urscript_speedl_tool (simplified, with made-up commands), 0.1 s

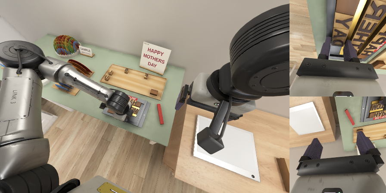R 146 248 94, 0 100 0, -93 0 36, 94. L -107 530 164, 0 100 0, 35 0 94, 36. Camera 567, 0 88 47, 100 0 0

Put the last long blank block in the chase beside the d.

right: speedl(in_tool([0.000, 0.000, 0.000, 0.00, 0.00, 0.00]), a=5)
right: rq_move(0)
left: speedl(in_tool([-0.050, 0.101, -0.103, 0.00, 0.00, 0.00]), a=5)
left: rq_move(157)
